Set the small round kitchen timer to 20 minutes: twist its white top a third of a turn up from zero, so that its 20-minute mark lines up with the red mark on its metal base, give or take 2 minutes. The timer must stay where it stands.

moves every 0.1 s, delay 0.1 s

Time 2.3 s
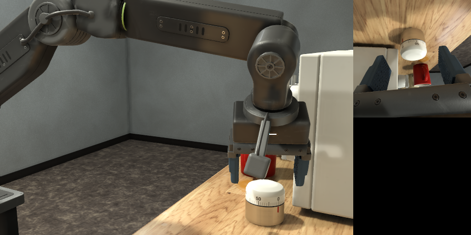C510 R534547388508591542402500519080

R501500501501501500500
hold
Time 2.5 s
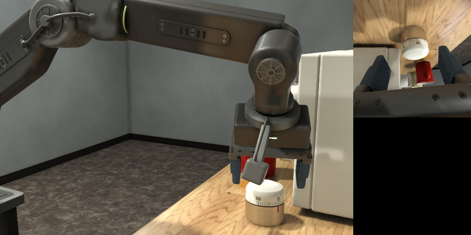C510 R535548389509590543402500521080

hold
R500507506
R501515513
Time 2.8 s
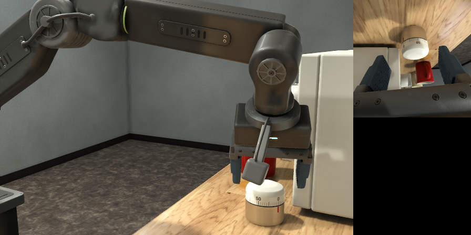C510 R535548389509590543402500521080

R503520519
R503522521
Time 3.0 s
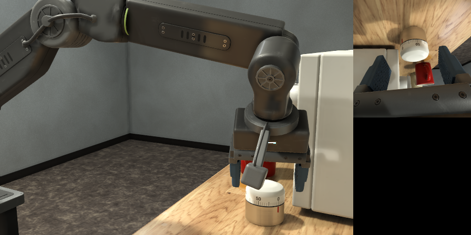C510 R535552392509590543402500521080

R502520517
R501515512500500500495
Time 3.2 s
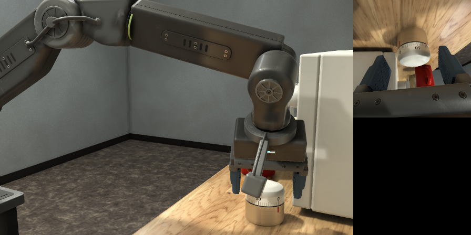C510 R536555396509590543402500521080

R501509507
R501505504
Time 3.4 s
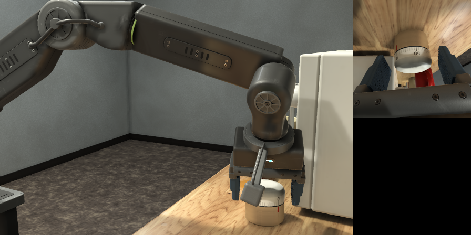C510 R536559399509590543402500521079

hold
R500501500
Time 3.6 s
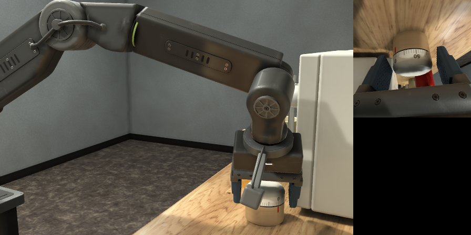C510 R536560399509590543402500521075

R500500500500500500471
hold
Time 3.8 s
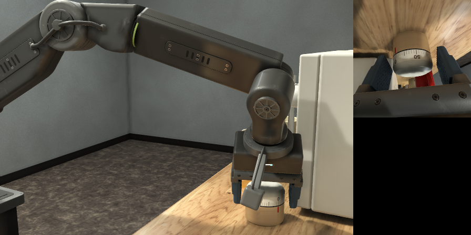C510 R536560399509590543402500521071

R500500500
hold
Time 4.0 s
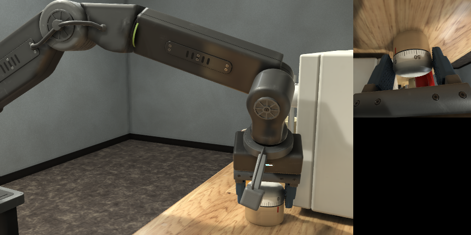C510 R536560399509590543402500521061

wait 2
R499506500499500500500
R498511500498501500500
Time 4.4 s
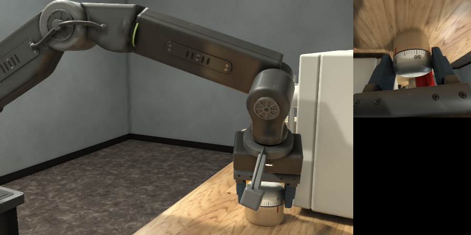C510 R536560399509590543402500521061

R498514500498503500500
R498516500498505501500
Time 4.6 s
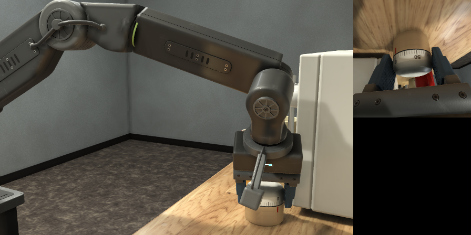C510 R536560399510590543402500522061

R497516500499510501500
R497516500499515501500
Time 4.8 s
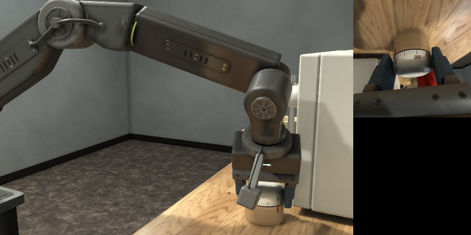C510 R536560399511590542403500525061

R497516500499518501500
R497516501498519501500
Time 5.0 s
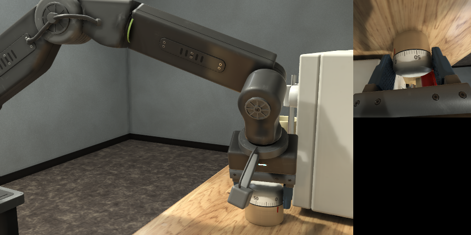C510 R536560399515590541406500535061

R497516501498520501500
R497516501499521502500
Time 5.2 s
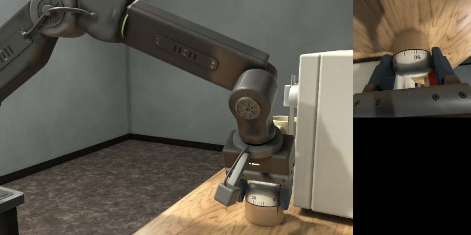C510 R536560399521590539412500547061

R497516501499521502500
R497516501499521502500
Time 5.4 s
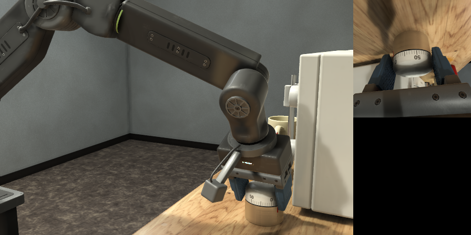C510 R536560400527590535420501559061

R497516501499520502500
R497516501499520502500
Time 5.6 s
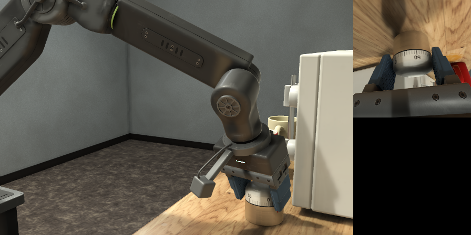C510 R536560400533590530432500573061

R497516501499521502500
R497516501499521502500
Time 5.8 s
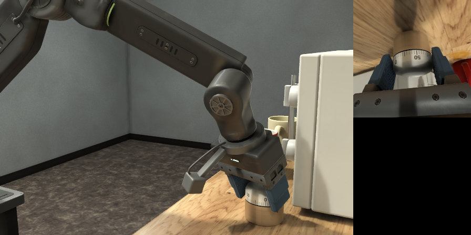C510 R536560400537590525443500582061

R497516501499520502500
R497516501500520503500
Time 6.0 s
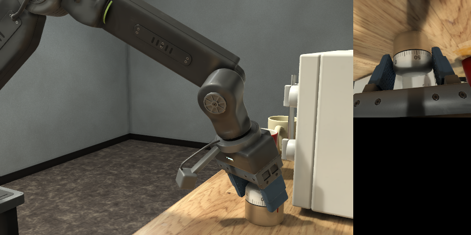C510 R536560400540590521453500588061

R497516501500521503500
R497516501500521503500
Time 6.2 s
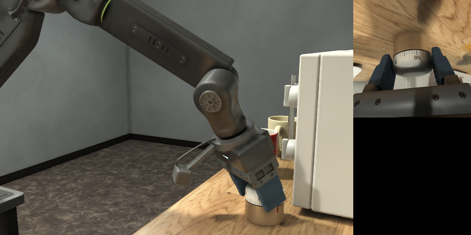C510 R535560400542589515466500594061

R497516501500521503500
R497516502500521503500
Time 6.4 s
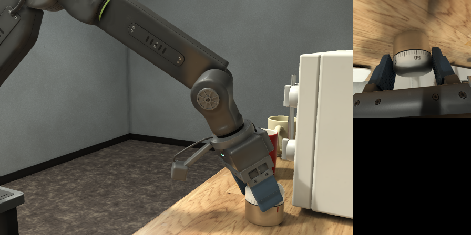C510 R535560400544589509480500598061

R497516502500520503500
R497516502501520503500
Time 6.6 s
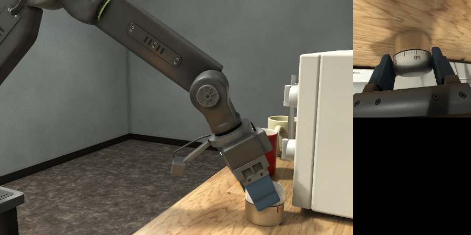C510 R535560400545589500499500600061

R497516502501520503500
R497516502501521503500
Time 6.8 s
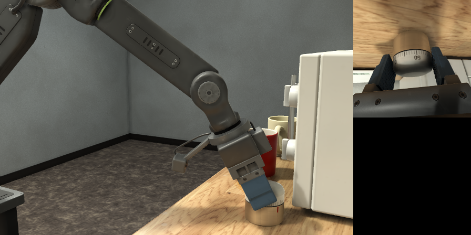C510 R535560401545589496509500600061

R498516502501521503500
R498516502502521503500
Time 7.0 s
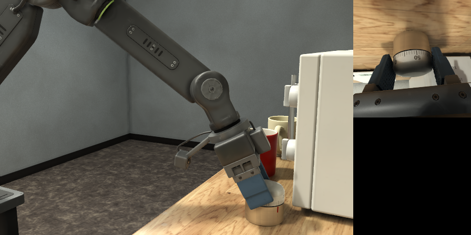C510 R535560401543589487527500596061

R498516502502520503500
R498516502502520503500
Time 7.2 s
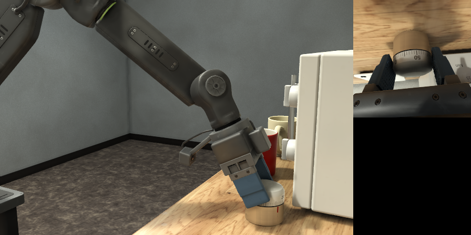C510 R536560401541589481541500591061

R498516502502521503500
R498516502502520502500
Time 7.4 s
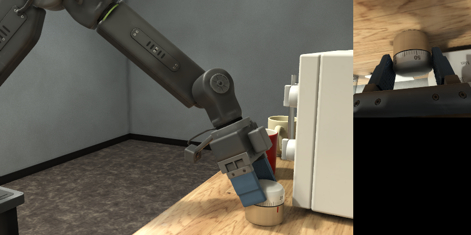C510 R536560401538589476554500584061

R498516502502516502500
R498516502503511502500
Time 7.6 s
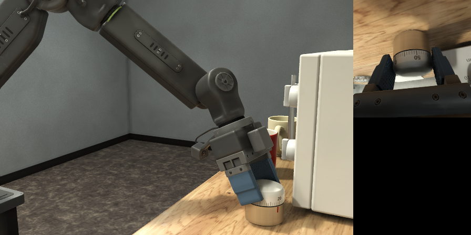C510 R536560401534589470565500576061

hold
hold
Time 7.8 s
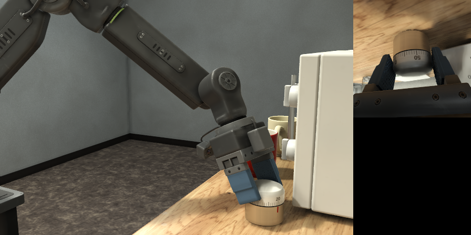C510 R536560401533589469569500573061

R499508501502500501500
R500502500501500500516
R500500500500500500500
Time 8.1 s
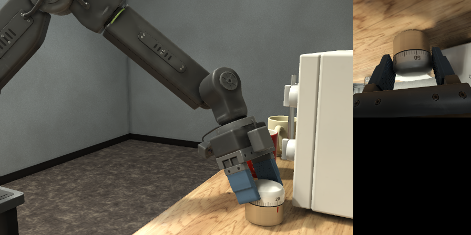C510 R536560401532589468570500572061

hold
hold
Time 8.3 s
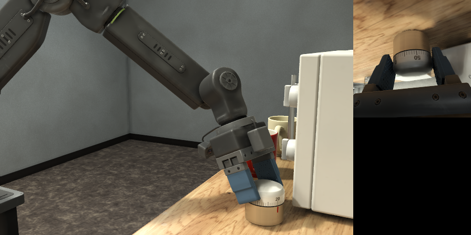C510 R536560401532589468570500572070

hold
hold
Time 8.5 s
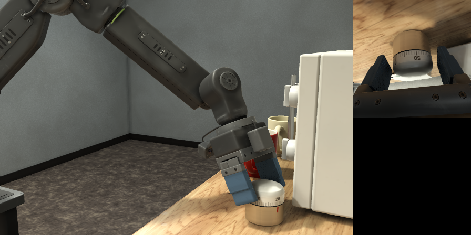C510 R536560401532589468570500572077

R499498500
R496489503
R491478507500500499500
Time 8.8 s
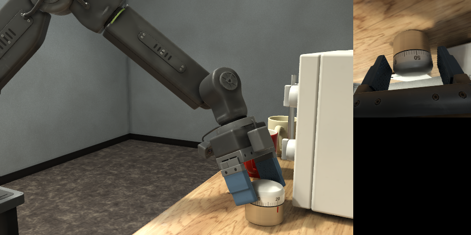C510 R536560401532589468570500572077

R485468510497499496500
R480462511494498493517
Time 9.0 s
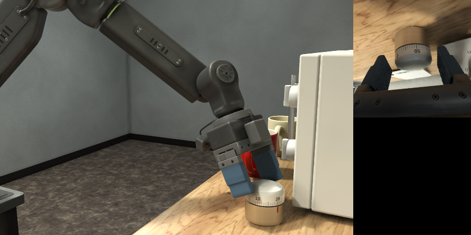C510 R534556403533589468570500572077

R475459511492497491500
R470459510492497491500
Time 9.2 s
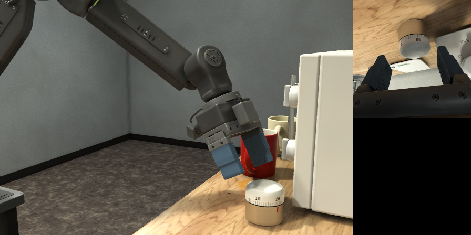C510 R530548405538586465569500573077

R466464508492497491500
R466470506493497492500
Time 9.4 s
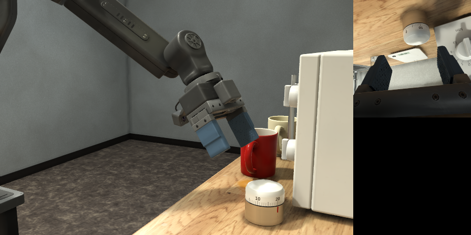C510 R522537408546580460566499575082

R470478504493497492500
R476485502494498493500
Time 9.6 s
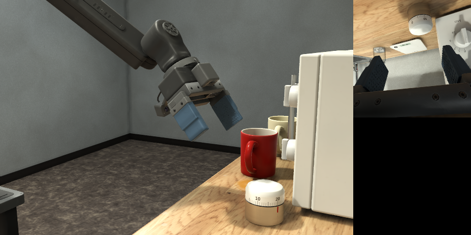C510 R517532409550576458565500576094

R486493501496499496500
hold
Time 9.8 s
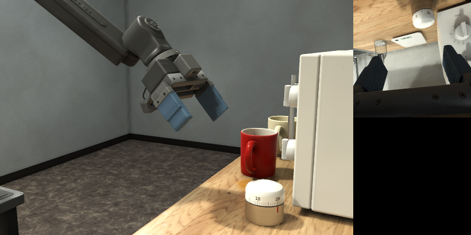C510 R510528409555570455564500577094

R500501500500500500500
R500501500
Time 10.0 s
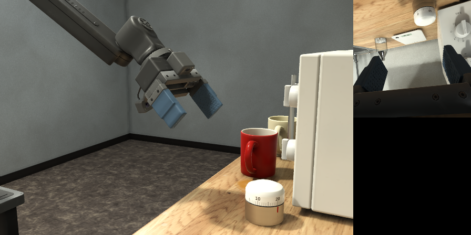C510 R510528409556569454563500577094

hold
hold
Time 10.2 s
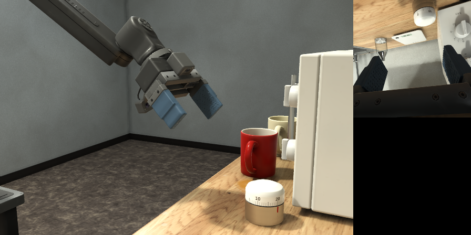C510 R510528409556569454563500577094

hold
hold
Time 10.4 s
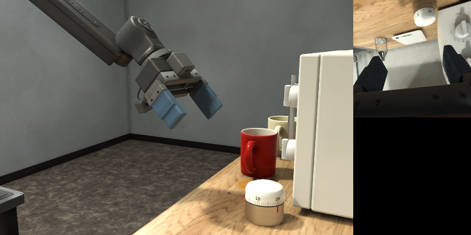C510 R510528409556570454563500577094

hold
hold
